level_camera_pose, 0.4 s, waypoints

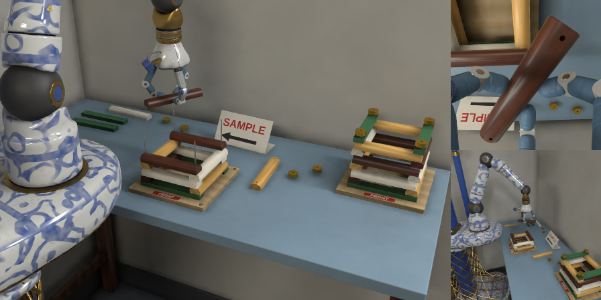R -132 482 1204, -1 100 1, -54 -1 84, 32, tips 0 -27 133, 18 13 132, -18 13 132. Base. Camera 1463, 0 46 89, 100 0 0
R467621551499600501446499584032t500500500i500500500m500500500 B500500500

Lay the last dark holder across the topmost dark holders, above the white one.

R478621522500600499413500549017t500505497i498496498m502496498
